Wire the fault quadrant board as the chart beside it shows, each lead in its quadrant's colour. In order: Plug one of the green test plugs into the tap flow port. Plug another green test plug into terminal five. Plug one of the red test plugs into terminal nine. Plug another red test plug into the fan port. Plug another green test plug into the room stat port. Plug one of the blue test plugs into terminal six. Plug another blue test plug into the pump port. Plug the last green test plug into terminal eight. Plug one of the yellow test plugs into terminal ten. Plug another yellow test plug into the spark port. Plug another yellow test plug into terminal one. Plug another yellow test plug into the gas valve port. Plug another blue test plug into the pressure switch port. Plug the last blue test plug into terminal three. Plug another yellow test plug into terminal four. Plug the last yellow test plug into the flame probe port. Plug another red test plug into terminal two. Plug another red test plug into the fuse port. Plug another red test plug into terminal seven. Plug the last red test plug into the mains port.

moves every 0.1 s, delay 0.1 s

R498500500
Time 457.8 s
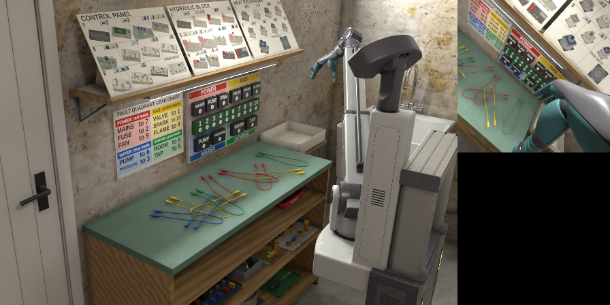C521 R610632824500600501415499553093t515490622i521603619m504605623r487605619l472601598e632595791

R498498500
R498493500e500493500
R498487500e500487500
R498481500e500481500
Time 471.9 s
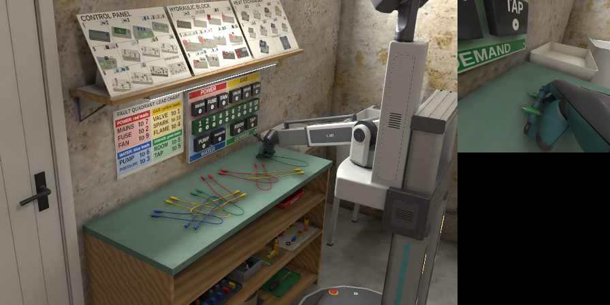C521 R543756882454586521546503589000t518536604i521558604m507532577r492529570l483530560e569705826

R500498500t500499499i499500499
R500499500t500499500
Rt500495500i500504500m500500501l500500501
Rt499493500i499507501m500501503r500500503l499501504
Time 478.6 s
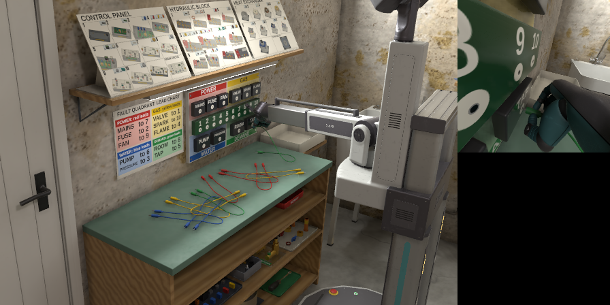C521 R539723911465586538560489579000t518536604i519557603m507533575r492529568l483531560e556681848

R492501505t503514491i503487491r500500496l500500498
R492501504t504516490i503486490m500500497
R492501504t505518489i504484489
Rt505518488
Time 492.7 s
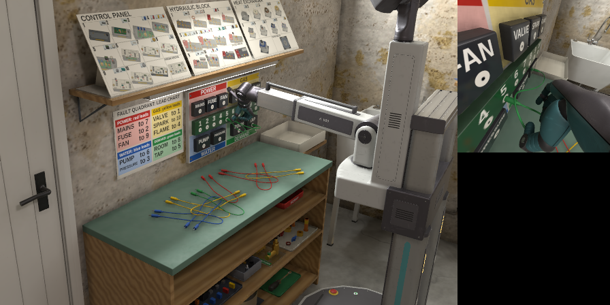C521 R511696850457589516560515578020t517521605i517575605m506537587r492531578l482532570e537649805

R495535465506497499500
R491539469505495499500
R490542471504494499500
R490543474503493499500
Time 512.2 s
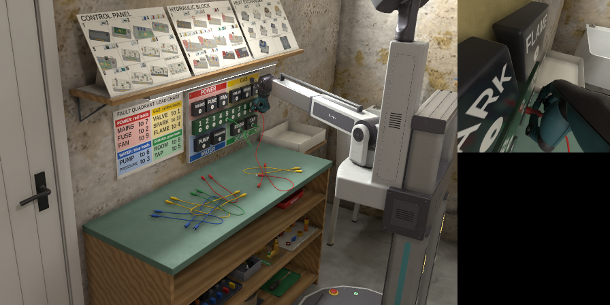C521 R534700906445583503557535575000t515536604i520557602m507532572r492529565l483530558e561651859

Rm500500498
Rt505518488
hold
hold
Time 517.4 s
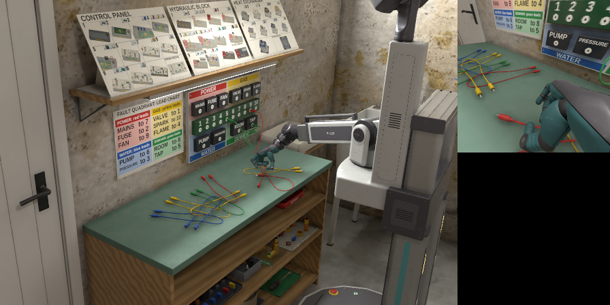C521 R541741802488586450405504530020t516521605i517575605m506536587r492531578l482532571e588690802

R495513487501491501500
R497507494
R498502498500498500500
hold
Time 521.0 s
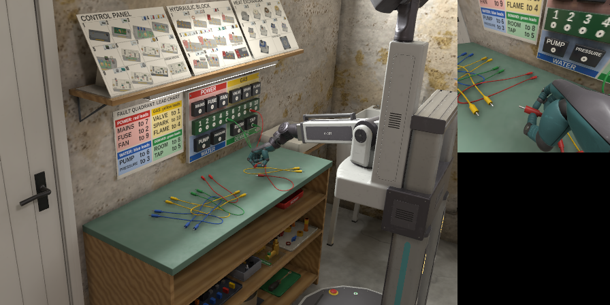C521 R533733799479589459413502549000t518536604i519559604m507532573r492529566l483531558e584685790

R489469530505519500500t500504497m500500498r500500497l500499500
R490471529505519500500t500505497i501492496l500500499
R491472527505518501500m500500498
R491472525505519501500r499500498
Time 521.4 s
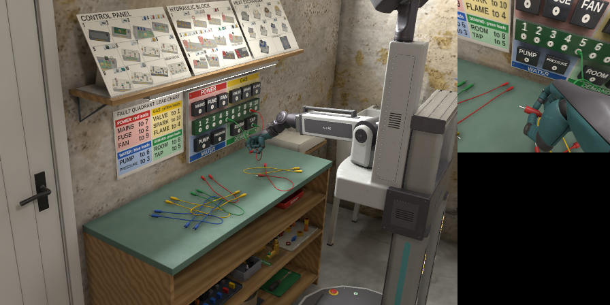C521 R528720812470591472429498570000t518536604i519558604m507533571r492529565l483531557e582674790

R492473523505519501500
R493474522506519500500
R493474522506518500500
R493475520505518501500
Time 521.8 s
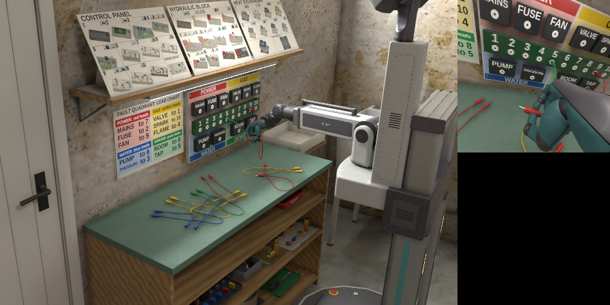C521 R525708822464592488450492586000t519536604i519558604m507533570r492529564l483531557e578665788

R493476519505519501500
R493476518506519501500
R492477517506519501500
R492479515505518501500
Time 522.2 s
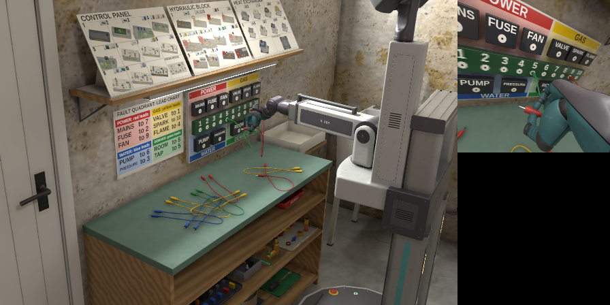C521 R522698830461592504475485596000t519536604i519558604m507533570r492529564l483531557e571658785

R492479515505518501500
R492480515505519501500
R491482514505519501500
R491483514505518500500
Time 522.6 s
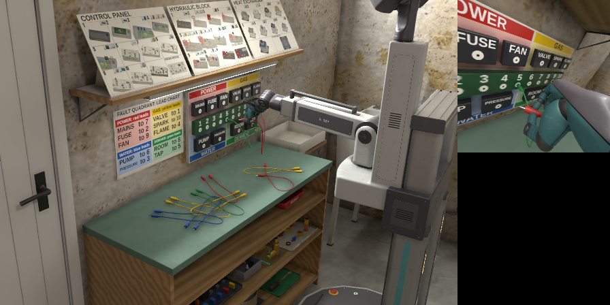C521 R519688837463590521502478598000t519536604i519558604m507533570r492529564l483531557e562652784

R490484514505518500500
R490486514505519501500
R489487513505519501500
R488488512505518501500
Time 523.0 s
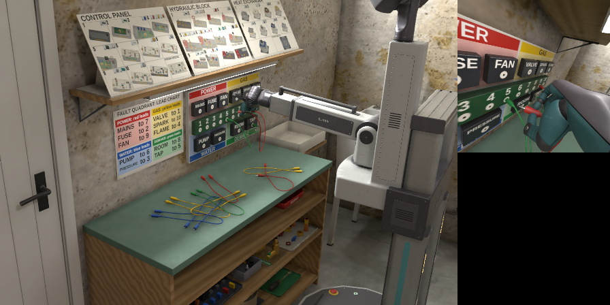C521 R516682843469588536527472592000t519536604i519558604m507533570r492529564l483531557e549649784

R487490513505518501500
R487491513505518501500
R484494514504515501500
R482496516503511501500
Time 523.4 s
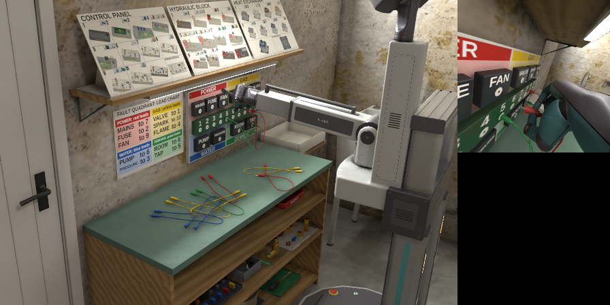C521 R511677848478585549550467580000t519536604i519558605m507533570r492529564l483531557e534647787

R482498515501507500500t500503498
R484499512i501493495
R490500508i501494496
Rt500501499i501496497m500500502r500500499l501500502
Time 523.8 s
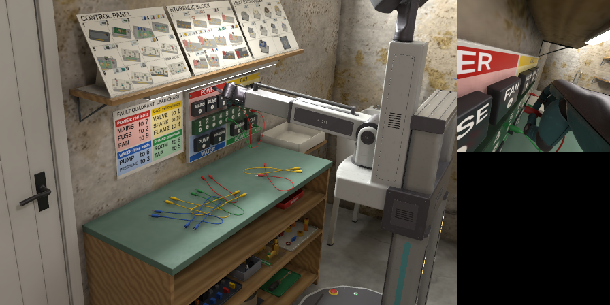C521 R504676854483584551557466575000t519536604i519558604m507533570r492529564l483531557e522647792

Rm500500504r500500501l501500504
Rm500501505r500500503l501500505
Ri501495497m500501504
Rm499501503r500500502l501500504
hold
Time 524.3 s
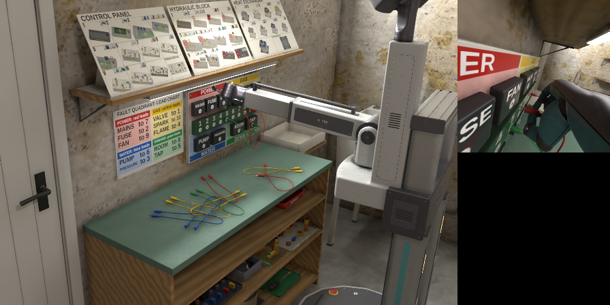C521 R504676854482584552557466575000t519535604i519559604m507533575r492529568l483531560e521647793

R500500501
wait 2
R496499503499501498500
R492498505497502496500
R491499505
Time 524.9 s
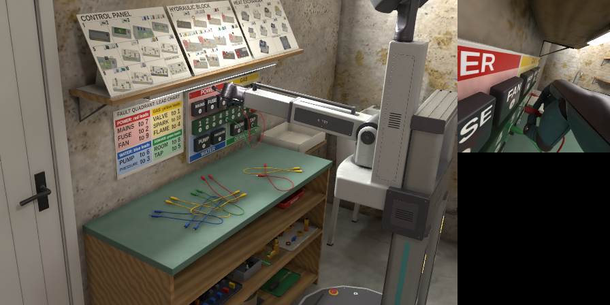C521 R503676855484584551557466575000t519535604i519559604m506534576r492529570l483531562e520647794

R494500504
R496500503
R497500503
hold
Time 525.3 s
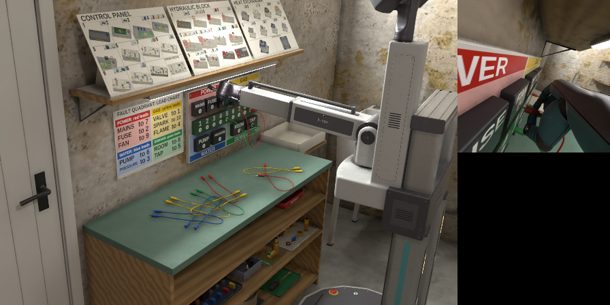C521 R500676856486586550557466575000t519535604i519559604m506534576r492529570l483531562e516646796

hold
hold
R498500503t500503498i502493496m500500501
R496500504t500506497i502490494m500500499r499500497l501500500
R494501505t501508495i502488492m501499497r500500496l501500498
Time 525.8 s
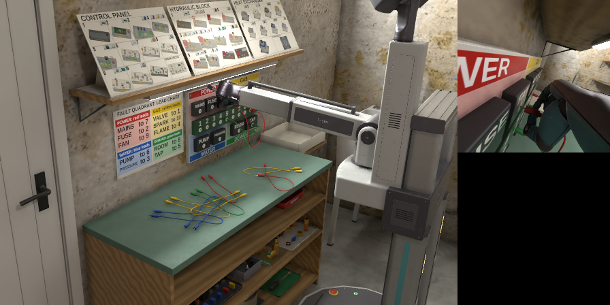C521 R500676857486586550557466575000t519535604i519558604m506533577r492529570l483531562e515646796

R493502505t501510494i502487491m501499496l501500497
R493502506t502512493i502486490m500499496r500500496
R492501506t502514492i502485489m500500496r500500496l500500498
R492502505t504516490i503484488
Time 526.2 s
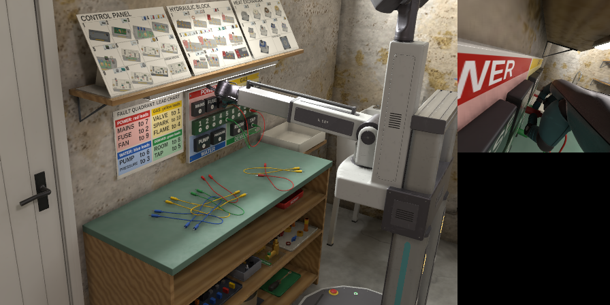C521 R498676858486586550557466575000t517536604i520557603m507533573r492529567l483531559e513646798

R491502504t505518489i504483488r499500497
Ri504483488
hold
hold
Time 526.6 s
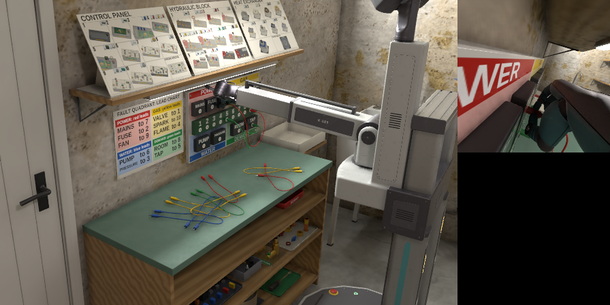C521 R497676859486586550557466574000t517536604i519557602m507533570r492529564l483530557e512646798

R498502501t504514493i503487492r500500499l501500500
R500502500t501505498i501495498
R500501500t499500500i500501500r500500501l500500501
R499501500t499499499r499500500l500500501
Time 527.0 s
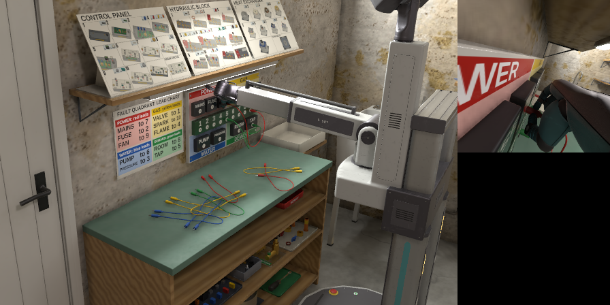C521 R497676858486586550557466575000t517536605i519558603m507533570r492529564l483530557e512646798

Rt500499499i500500499r499500500
Rt500498500r500500499
Rt500496501i499501500
Rt500493500i499506501m500500504r500500503l500500502
Rt501495499i499507501m500501505r500501507l501499505
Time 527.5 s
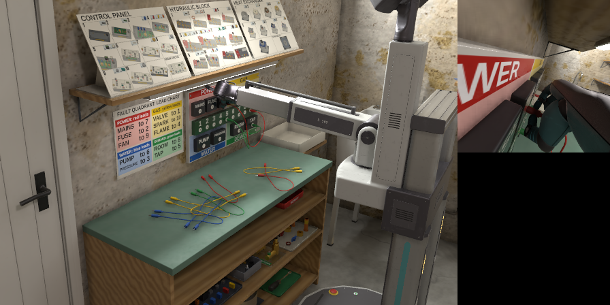C521 R497676858486586550557466575000t517534605i519560603m507533570r492529565l482530557e512646798

Rt501498499i499507502m499502511r500501506l500501508
Ri500502501m499501506l500501505
R501499500t500497500i500503501m500501504r500501503l500501503
R503496497t499494500i499505500m500501503r499501503l500501502
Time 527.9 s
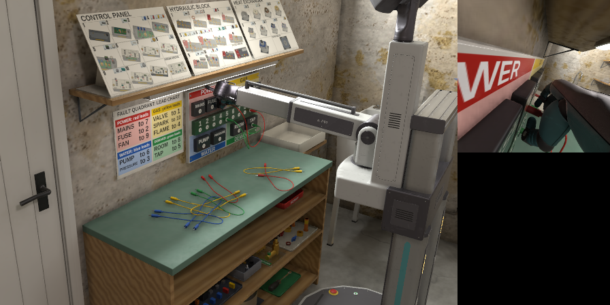C521 R497676858486586550557466575007t518529604i518568605m506534579r492530571l482531564e512646798

R507493492t499492501i499508500l500501502
R514491485i499506500m500501505r500501503l500501502
R518494477501500500500m500501505r500501503l500501502
R516499468503501501500m500501504l500501502
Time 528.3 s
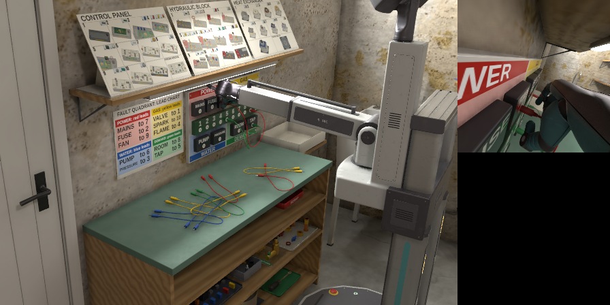C521 R500674854486586550557466575018t517522605i517574605m507535583r491531575l482532566e516644794

R509506461503502501500r500500502l500501504
R500515457503502502500
R493524456502502503500
R487529457502501503500
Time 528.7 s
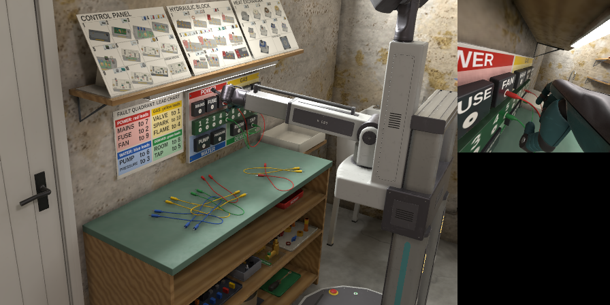C521 R504676839485583554559464572020t517521605i517575605m507536586r491531578l482533570e520647779

R484532459500501503500
R483533461499500503500
R483533462498500503500
R482534463497500504500
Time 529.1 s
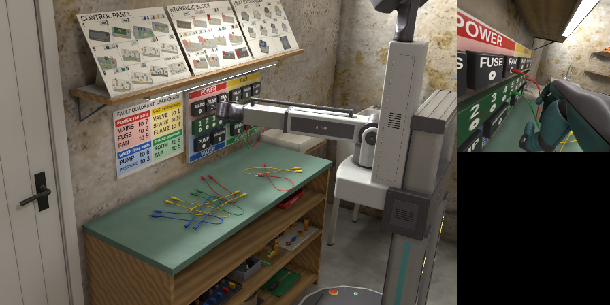C521 R498689820482581555562466571020t517521605i517575605m507536587r492531578l481533570e516659763

R481534463497500504500
R482534464497500504500
R482534464496499504500
R482535464495499504500
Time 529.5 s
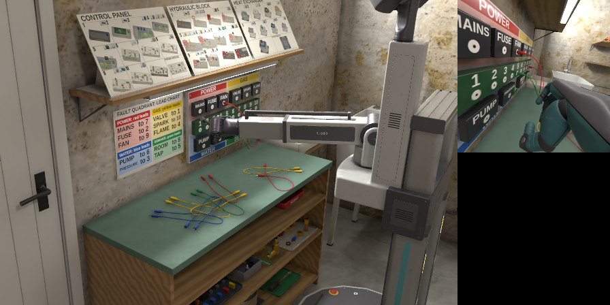C521 R490703804477582553564471572020t517521605i517575605m507536587r492531578l481533570e511670750

R483535464495499504500
R483534464495499504500
R483533464494499505500
R483533464493499505500
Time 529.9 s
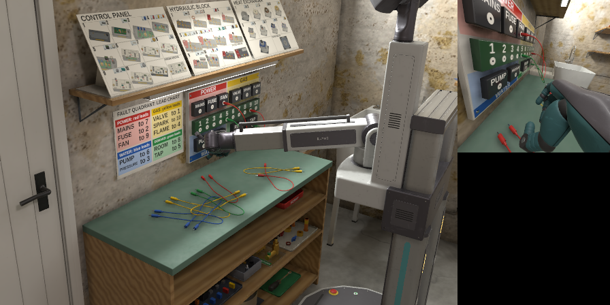C521 R482718788471583548564479574020t517521605i517575605m507536587r492531578l481533570e506680738

R484533463493499504500
R484533463493499504500
R484533464493499504500
R483533464492499504500
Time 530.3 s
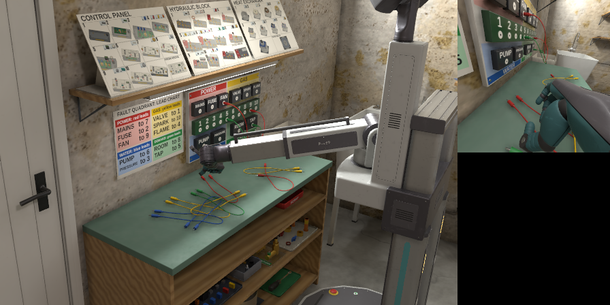C521 R475732772465585540565490576020t517521605i517575605m507536587r492531578l481533570e501689727

R485528469493499504500
R489521477494499503500
R494514485496499502500
R497506494
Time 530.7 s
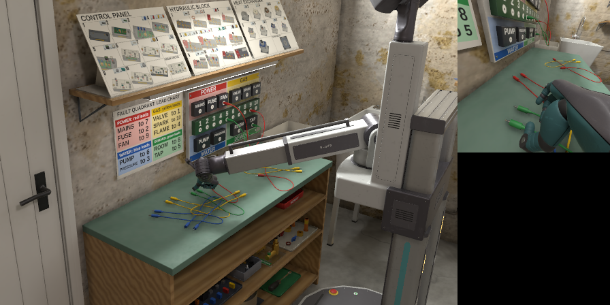C521 R469744758460586532564501577020t517521605i517575605m507536587r492531578l481533570e497696718

hold
hold
hold
hold
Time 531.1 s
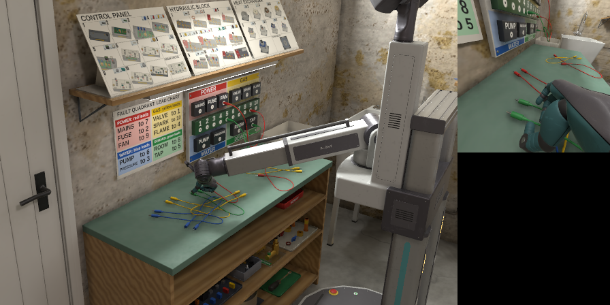C521 R468746756459586531564502577020t517521605i517575605m507536587r492531578l481533570e497697717

R495507505t500501499i500499500
R490515509499499499500t500504499i500495500
R487518511t500505499
R487517511499500500500i501495500
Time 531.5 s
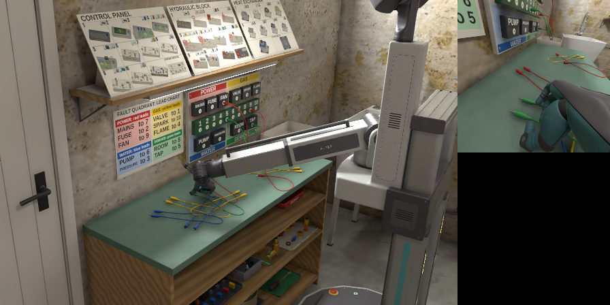C521 R465750758460587530563502577016t517523604i517573605m507536587r492531578l481533570e495700719

R490513508t501503500i501495500
R494510506i501495500
R497508504t500502500i500495500
R499507502t500503500i500495499
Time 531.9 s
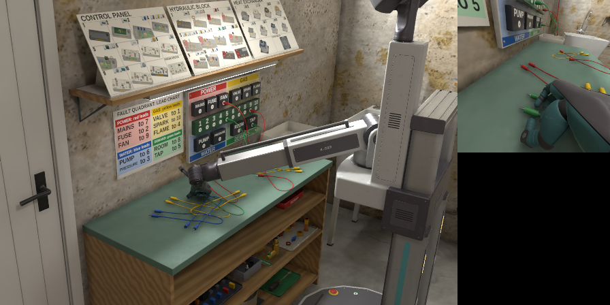C521 R461756761460587530563503577010t518527604i518567605m507536587r492531578l481533570e490705722

R500506501t500503500i500495500
R499506500t500503500i500496500
Rt500503500i501496500
Rt499504500i500496500
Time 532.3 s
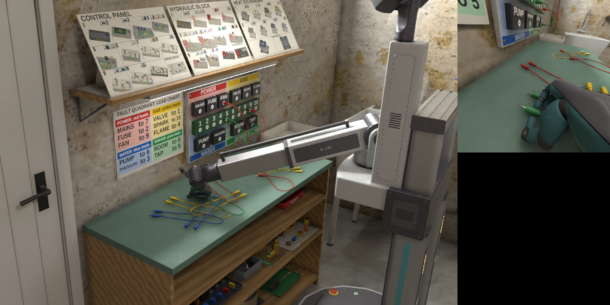C521 R461756761460587530563503577003t518530604i519561603m507536587r492531578l481533570e490706722

R499504501t499504500i500501501
R500502502t499504501
Rt499502500i500498500l501500500
Rt500509496i502490495m500499497r500499496l501499498
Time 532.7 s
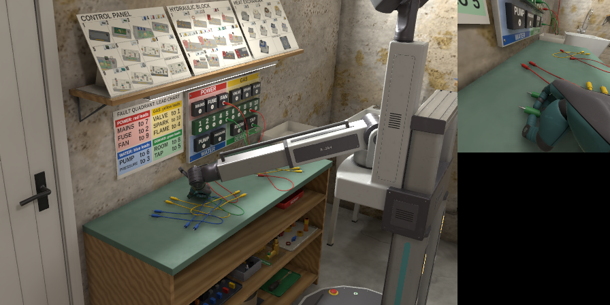C521 R461756761460587530563503577000t519533604i519560603m507536587r492531578l481533570e490706722

Rt501516491i504484490m500498496l501499496
Rt501518490i504483488m500498496r500499496l502499496
Rt501518489m500498496r500499496l502500496
Rt501517490m500498496r500499496l502500496
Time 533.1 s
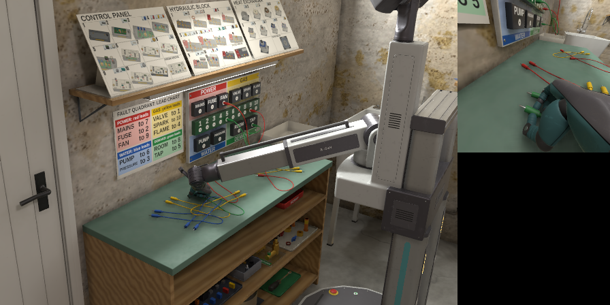C521 R461756761460587530563503577000t519535603i519556602m507534583r492530575l483531566e490706722

R500499501t500514492i503487492m500499496r500499496l501499496
R500494501t499511494i502489494m500499496r500499496l501499496
R500484501t499509495i502491495m500499496r500499496l500499496
R502474500502500501500t500504496i501494497m500499496r500499496l500500496
